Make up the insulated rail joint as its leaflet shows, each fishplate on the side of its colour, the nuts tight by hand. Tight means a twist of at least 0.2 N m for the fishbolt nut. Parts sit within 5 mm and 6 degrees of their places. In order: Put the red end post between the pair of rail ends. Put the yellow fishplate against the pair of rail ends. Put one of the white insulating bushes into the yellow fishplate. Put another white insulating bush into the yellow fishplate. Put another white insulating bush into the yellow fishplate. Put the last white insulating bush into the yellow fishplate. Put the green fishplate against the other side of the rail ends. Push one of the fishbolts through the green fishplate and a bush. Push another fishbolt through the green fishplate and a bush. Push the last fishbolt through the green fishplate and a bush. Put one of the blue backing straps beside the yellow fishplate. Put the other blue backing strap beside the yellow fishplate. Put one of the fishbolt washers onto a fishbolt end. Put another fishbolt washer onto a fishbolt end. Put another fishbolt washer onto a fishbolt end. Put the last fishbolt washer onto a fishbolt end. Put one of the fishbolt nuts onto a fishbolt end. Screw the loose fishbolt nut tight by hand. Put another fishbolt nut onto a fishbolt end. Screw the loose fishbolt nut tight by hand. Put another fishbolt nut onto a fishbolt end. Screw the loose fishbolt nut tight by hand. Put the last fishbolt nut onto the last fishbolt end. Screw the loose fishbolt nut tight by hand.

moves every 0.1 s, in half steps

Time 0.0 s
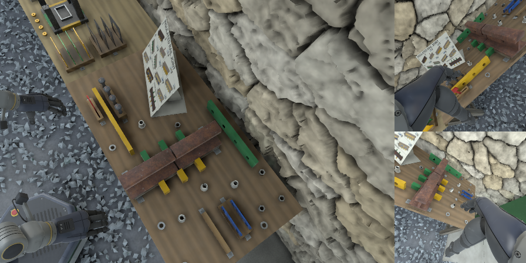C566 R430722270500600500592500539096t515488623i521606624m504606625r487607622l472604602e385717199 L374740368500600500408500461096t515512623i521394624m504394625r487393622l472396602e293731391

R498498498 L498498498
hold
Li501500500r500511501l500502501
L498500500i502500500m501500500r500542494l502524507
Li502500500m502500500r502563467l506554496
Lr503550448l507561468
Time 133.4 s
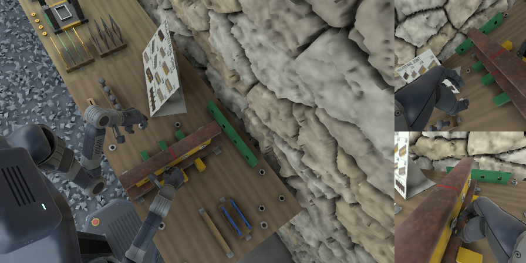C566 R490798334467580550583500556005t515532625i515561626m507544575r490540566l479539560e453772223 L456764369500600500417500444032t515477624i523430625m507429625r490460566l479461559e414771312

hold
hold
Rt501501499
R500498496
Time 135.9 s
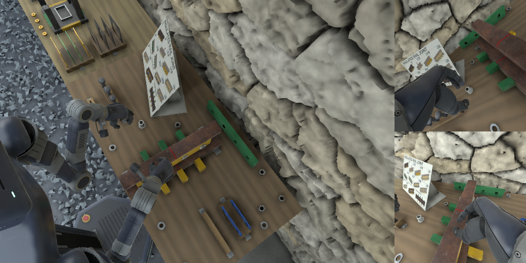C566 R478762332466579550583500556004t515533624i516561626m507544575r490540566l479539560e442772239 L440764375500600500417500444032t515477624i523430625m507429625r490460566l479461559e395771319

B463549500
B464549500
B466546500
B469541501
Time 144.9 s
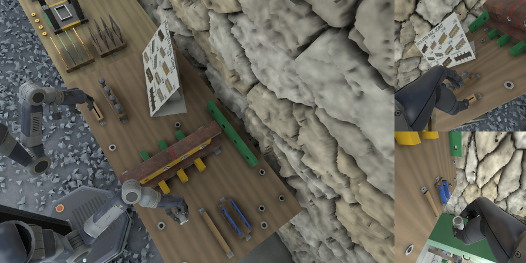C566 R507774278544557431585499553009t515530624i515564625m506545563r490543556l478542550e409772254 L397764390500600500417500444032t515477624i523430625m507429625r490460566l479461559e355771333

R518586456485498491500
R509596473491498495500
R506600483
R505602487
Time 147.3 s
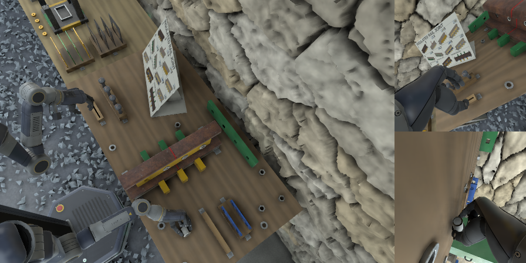C566 R510815271547551428584499554019t515523625i515570626m506545564r490542557l478541551e401772251 L397764390500600500417500444032t515477624i523430625m507429625r490460566l479461559e355771333

Rt500496500r500499505l500498504
Rm500500506r500499503l501498506
Rm500499505r500501504
R498498498502500502500m500499505l501499504
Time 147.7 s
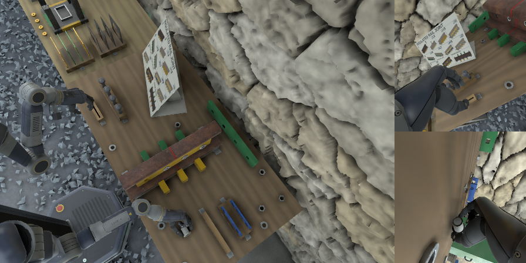C566 R510815271547551428584499554023t515521625i515573626m507544571r490541562l479539557e401772251 L397764390500600500417500444032t515477624i523430625m507429625r490460566l479461559e355771333

R498496498509500507500m500500502r500501503
R500492498519500514500m500500501r500500502
R500490496530498519500
R501490492537498525500r500499501
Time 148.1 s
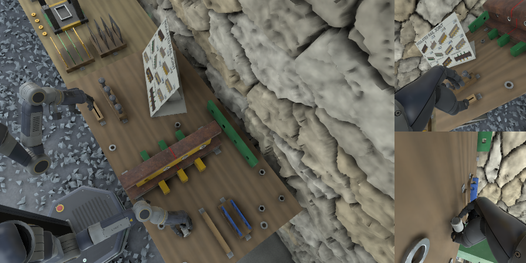C566 R510814270540568438584500554022t515520625i515573626m507543574r490541565l479539559e400772251 L397764390500600500417500444032t515477624i523430625m507429625r490460566l479461559e355771333

R501492492541500528500r500499501
R503492494545500530500m500500501
R503494494545500530500
R503494492545498530500
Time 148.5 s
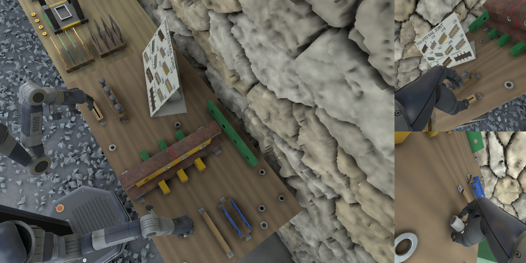C566 R510814270522591465584501554022t515520625i515573626m507543574r490540566l479539559e403772252 L397764390500600500417500444032t515477624i523430625m507429625r490460566l479461559e355771333

R503494492545498530500
R503496494545500530500
R503498494545500530500
R503498492545498530500
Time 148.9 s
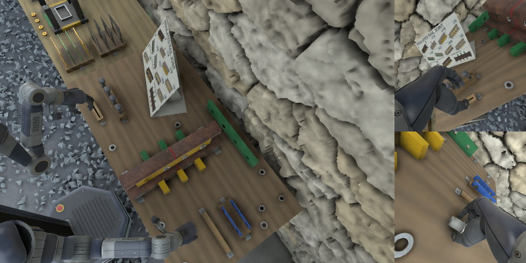C566 R511814269501600498583501555022t515520625i515573626m507543574r490540566l479539559e412771252 L397764390500600500417500444032t515477624i523430625m507429625r490460566l479461559e355771333

R503498492545498530500
R503498492545500528500e555484483
R503498492545500528500
R501500492539500526500
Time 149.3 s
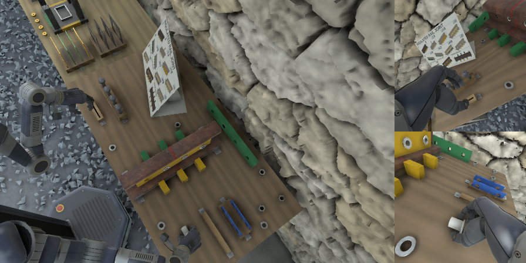C566 R511814269482594528583500556022t515520625i515573626m507543574r490540566l479539559e424768249 L397764390500600500417500444032t515477624i523430625m507429625r490460566l479461559e355770333

R501500494530500521500
R500498496519500512500
hold
R498498500
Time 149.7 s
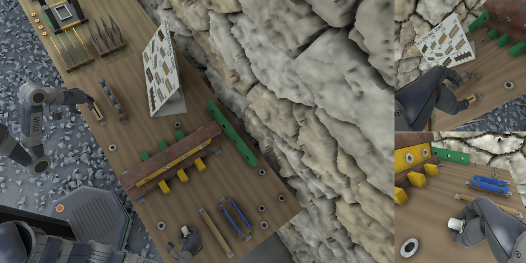C566 R511813268472587542583499556022t515520625i515573626m507543574r490540566l479539559e430765247 L397764390500600500417500444032t515477624i523430625m507429625r490460566l479461559e355771333

hold
hold
R498502500
R496504502
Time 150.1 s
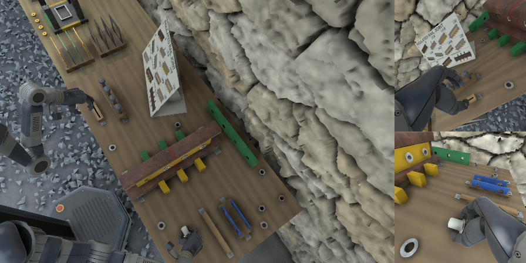C566 R511814268473587542583500556022t515520625i515573626m507543574r490540566l479539559e430765247 L397764390500600500417500444032t515477624i523430625m507429625r490460566l479461559e355771333

hold
hold
hold
Rt500506500i500494500
hold
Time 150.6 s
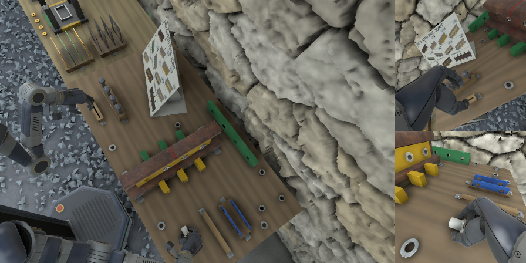C566 R511814269473587542583500556018t515523625i515570626m507543574r490540566l479539559e430765247 L397764390500600500417500444032t515477624i523430625m507429625r490460566l479461559e355771333

Rt500506500i500494500
Rt500505500i500493500
Rt500505500i500493500
Rt500502500i500495500
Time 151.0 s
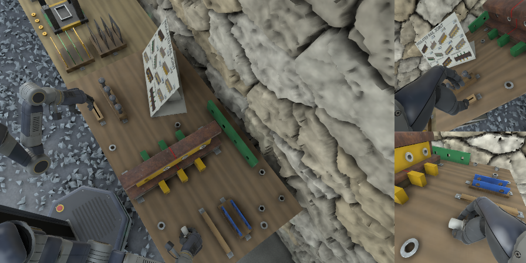C566 R511814269473587542583500556011t515528625i515565626m507543574r490540566l479539559e430765247 L397764390500600500417500444032t515477624i523430625m507429625r490460566l479461559e355771333

Rt500508498i501491497m500500499
Rt501516495i503484494m500500497r500500497l500501498
Rt502523492i504479491l501500497
Rm500500497r500500497l501500497
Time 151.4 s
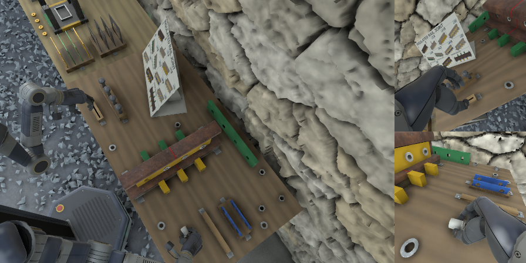C566 R511814269473587542583500556009t515529624i516563625m507544572r490540563l479539557e430765247 L397764390500600500417500444032t515477624i523430625m507429625r490460566l479461559e355771333

Rt502523492i503479492m500500497r500500497l501501497
Rm500500497r500500497l501500497
Rt502522493m500500497r500500497l500500498
Ri504478492m500500497r500500497l500500498
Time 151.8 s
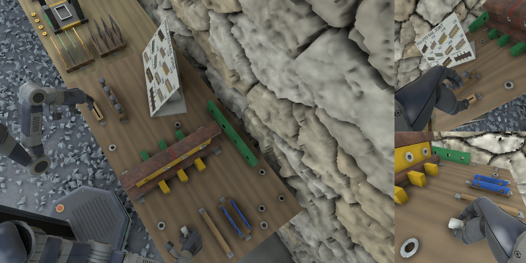C566 R511814269473587542583500556009t515529624i515563625m507544568r490540559l479539554e430765247 L397764390500600500417500444032t515477624i523430625m507429625r490460566l479461559e355771333

hold
Rt501511497i502489497m500500499r500500499
Rt501500500i499500500m500500502r500500501l500500501
Rt500498500i499501500m500500502
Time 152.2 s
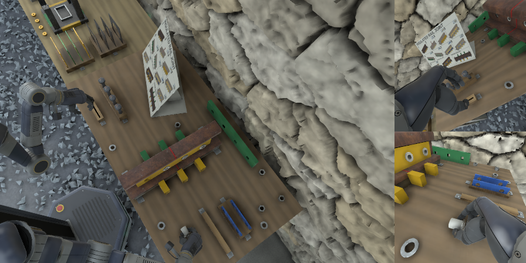C566 R511814269473587542583500556010t515528624i516564626m507544567r491540558l479539553e430765247 L397764390500600500417500444032t515477624i523430625m507429625r490460566l479461559e355771333

Rt500497500i499502500
Rt500497500i500503500
Rt500493500i500507500m500500502r500500502l501500502
Rt500495500l500500503
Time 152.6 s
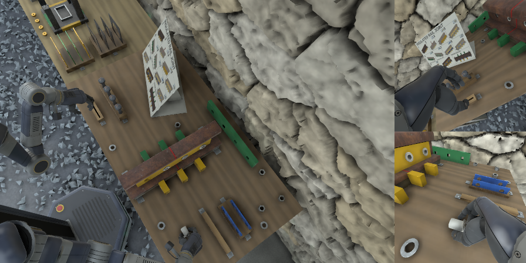C566 R511814269473587542583500556019t515523625i515570626m507544570r491540560l479539555e430765247 L397764390500600500417500444032t515477624i523430625m507429625r490460566l479461559e355771333

Rm500499503r500500502l500500503
Rm499499503r500500502l500500503
Rm499500503
Rr500500502l500500502
Rr500500502
hold
Rm500500501r499500502
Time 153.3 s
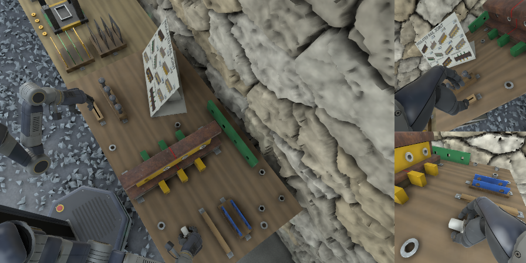C566 R511814269473587542583500556022t515521625i515573626m506543574r490540565l478539559e430765247 L397764390500600500417500444032t515477624i523430625m507429625r490460566l479461559e355771333

hold
hold
R498502500
hold
R498500500
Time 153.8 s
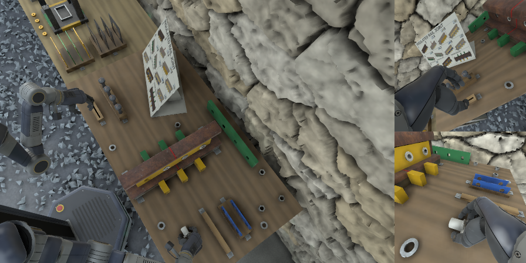C566 R511815269473587542583500556022t515521625i515573626m506543574r490540566l478539559e430765247 L397764390500600500417500444032t515477624i523430625m507429625r490460566l479461559e355771333

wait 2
Rt500506500i500494500
hold
Rt500505500i500493500
Rt500505500i500493500
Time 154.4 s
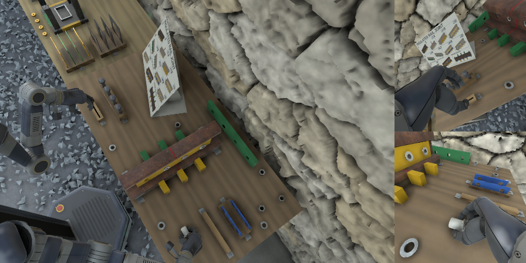C566 R511815269473587542583500556014t515526625i515567626m506543574r490540566l478539559e430765247 L397764390500600500417500444032t515477624i523430625m507429625r490460566l479461559e355771333

Rt500505500i500493500
Rt500502500
Rt501507498i502490497m500501499r500500499
Rt502516495i503483494m500500497r500500497l501500497
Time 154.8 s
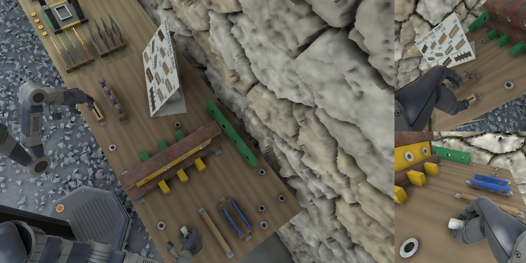C566 R511815269473587542583500556011t515527625i515563626m506543574r490540566l478539559e430765247 L397764390500600500417500444032t515477624i523430625m507429625r490460566l479461559e355771333

Rt502523492i504478491m500500497
Ri503480492m500500497r500500497
Rt502523493i503479492m500500497r500500497l501500498
Ri503478492m500500497l501500498
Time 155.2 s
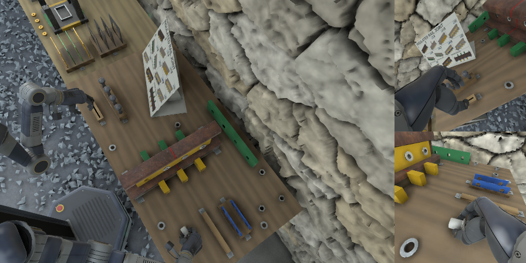C566 R511815269473587542583500556009t515529624i516562626m506544570r490540561l479539556e430765247 L397764390500600500417500444032t515477624i523430625m507429625r490460566l479461559e355771333

Rm500500497r500500497l500500498
Rm500500497r500501497l500500498
hold
Rt502511497i500488496r500500499
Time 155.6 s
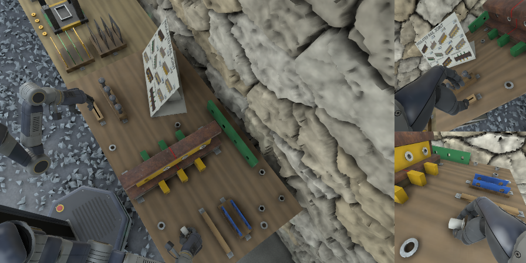C566 R511815269473587542583500556009t514529624i517563626m506544566r490540558l479540553e430765247 L397764390500600500417500444032t515477624i523430625m507429625r490460566l479461559e355771333

Rt501500500i499500500m500500502r500499502l500500501
Rt500498500i500501500m500500502
Rt500498500i501503500
Rt500497500i501503500
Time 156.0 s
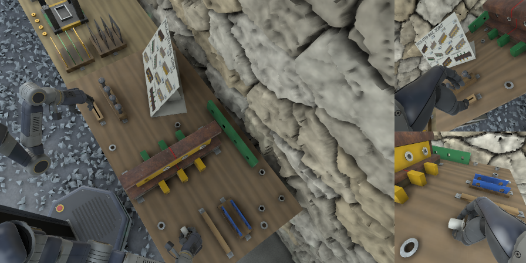C566 R511815269473587542583500556013t514526624i517566626m506544568r490539560l478540554e430765247 L397764390500600500417500444032t515477624i523430625m507429625r490460566l479461559e355771333

Rt500493500i500508500m500500502r500500501l501500501
Rt500494500i499507500m500500504r500501503l501499502
Rt500497500i498505499m500500504r500501504l501499503
Rm500500504l500500502
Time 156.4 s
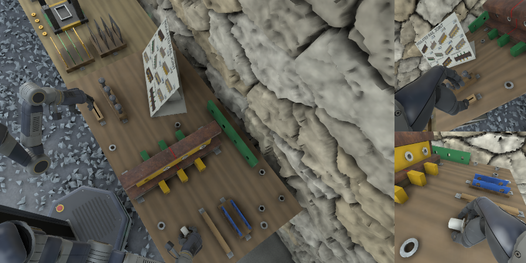C566 R511815269473587542583500556022t514521624i516573626m506543572r490540564l479539557e430765247 L397764390500600500417500444032t515477624i523430625m507429625r490460566l479461559e355771333

Rr500500502l500500502
Rr500500502
Rl500500502
Rt501500500
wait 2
R496494500
R496492500
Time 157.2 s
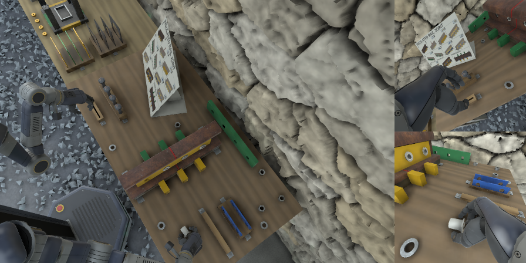C566 R511814269473587542583500556022t515521625i515573625m506543574r490540566l478539560e430765247 L397764390500600500417500444032t515477624i523430625m507429625r490460566l479461559e355771333

R496494500
hold
hold
Rt500505500i500497500
Ri500496500
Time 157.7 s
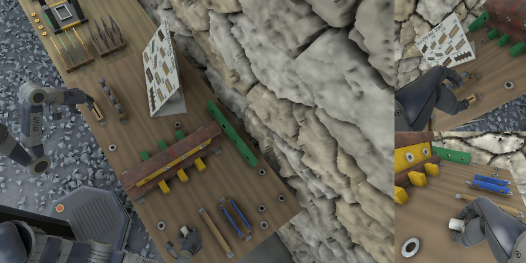C566 R510814269473587542583500556022t515521625i515573625m506543574r490540566l478539560e430765247 L397764390500600500417500444032t515477624i523430625m507429625r490460566l479461559e355771333

Rt500505500i500496500
Rt500505500i500496500
Rt500504500i500496500
Rt500504500i500496500
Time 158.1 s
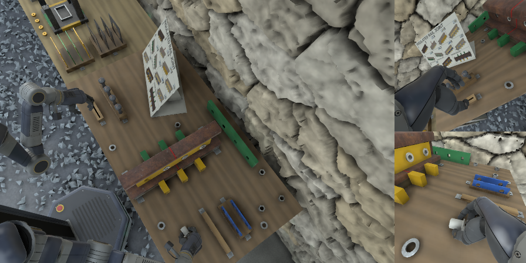C566 R510814269473587542583500556013t515528625i516569625m506543574r490540566l478539560e430765247 L397764390500600500417500444032t515477624i523430625m507429625r490460566l479461559e355771333

Rt500504500i500495500
Rt500501500i500499500
Rt500508498i501492498m500500499r500500499l500500499
Rt501516495i502484495m500500497r500500497l501500497
Rt502521492i503480493
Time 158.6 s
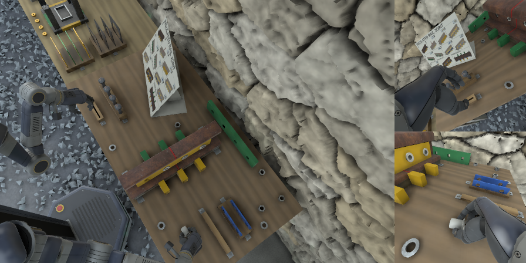C566 R511814269473587542583500556009t515530624i516566625m506543573r490540565l479539558e430765247 L397764390500600500417500444032t515477624i523430625m507429625r490460566l479461559e355771333

Rm500500497r500500497l501501497
Rt502521493i503479493m500500497r500500497l501501497
Rt502520493m500500497r500500497
Rm500500497r500500497l500500498
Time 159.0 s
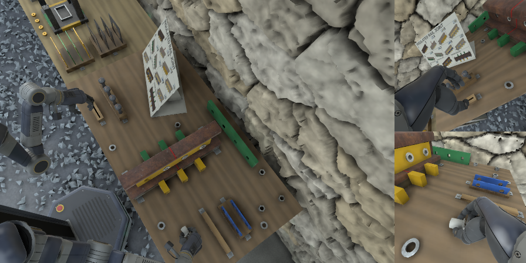C566 R511814269473587542583500556008t515531624i516565625m506544569r490540561l479540555e430765247 L397764390500600500417500444032t515477624i523430625m507429625r490460566l479461559e355771333

R498494500
R496478502m500500497r500501497l500500498
R489460509
R467460535m500500497l500501498
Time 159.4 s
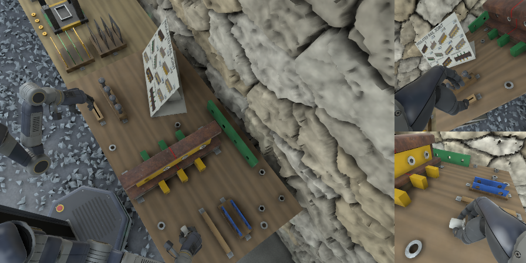C566 R510809269473587542583499556008t515531624i516565625m506544565r491541558l479540552e429766247 L397764390500600500417500444032t515477624i523430625m507429625r490460566l479461559e355771333

R444468562500502502500m500501498r499501499
R433476575
R431480577502502500500
R431482577502504500500m500501499r500501499l500501499
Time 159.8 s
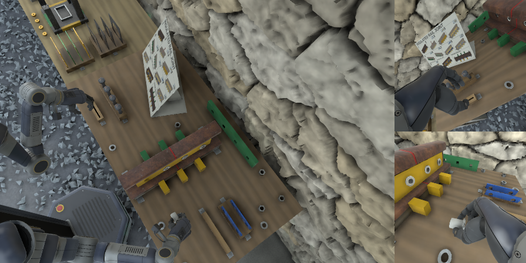C566 R497804285473587542584500554008t515531624i516565625m506545563r490541557l478541551e414771252 L397764390500600500417500444032t515477624i523430625m507429625r490460566l479461559e355771333

R433482575
R433482575502502500500
R433482575502502500500
R433482575
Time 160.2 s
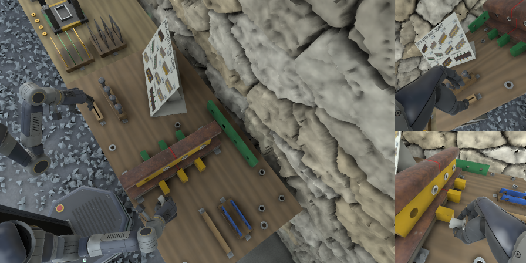C566 R483800302474586543585499552009t515531624i516565625m506545563r490542556l478542551e400772252 L397764390500600500417500444032t515477624i523430625m507429625r490460566l479461559e355771333

R435482573500502500500
R448484559
R462490540502502502500
R480496520
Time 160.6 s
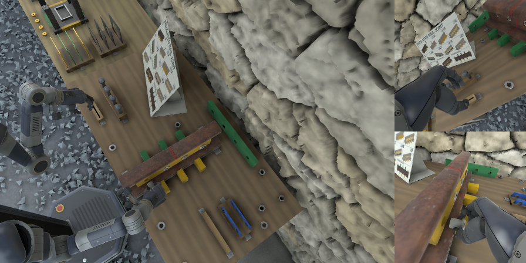C566 R471797315475586544586499551009t515531624i516565625m506545563r490542556l478542551e393772250 L397764390500600500417500444032t515477624i523430625m507429625r490460566l479461559e355771333

hold
hold
hold
R498498498
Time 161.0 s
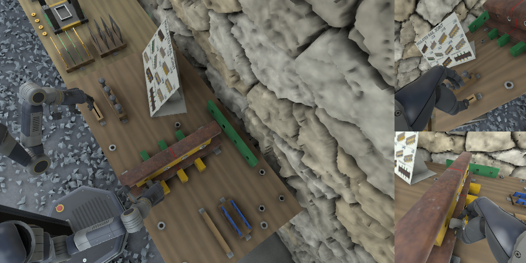C566 R471797316474586544586499551009t515531624i516565625m506545563r490542556l478542551e392772250 L397764390500600500417500444032t515477624i523430625m507429625r490460566l479461559e355770333

R498498498500500498500
R496498502493500495500
R492498505487500491500
R491496507485502489500
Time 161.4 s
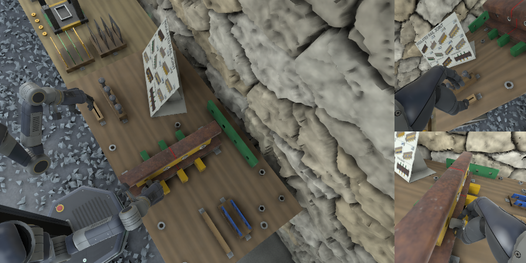C566 R470797316478589540586499551009t515531624i516565625m506545563r490542556l478542551e392772249 L397764390500600500417500444032t515477624i523430625m507429625r490460566l479461559e355771333

R491496507485502489500
R493498507489500493500
R495496507
R496494504
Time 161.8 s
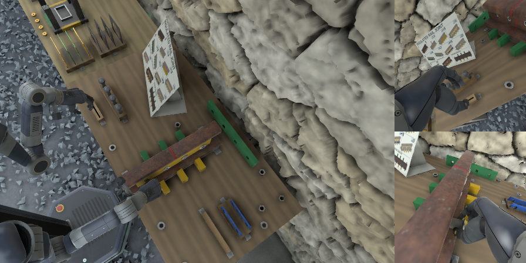C566 R469796318482593533586499551009t515531624i516565625m506545563r490542556l478542551e392772249 L397764390500600500417500444032t515477624i523430625m507429625r490460566l479461559e355771333

R498492500502500500500
R500496498513500507500
R500502496522500516500
R500506496526500518500
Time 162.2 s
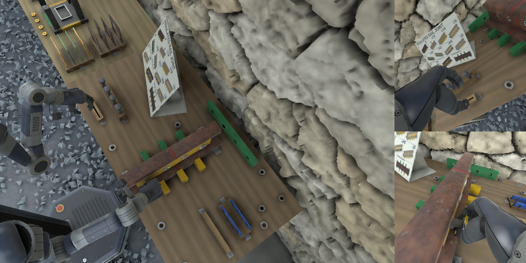C566 R469796318477588541586499550009t515531624i516565625m506545563r490542556l478542551e392772249 L397764390500600500417500444032t515477624i523430625m507429625r490460566l479461559e355771333

R500508498526500516500
R496506502519500512500
R494504505511500507500
R493502509504500504500
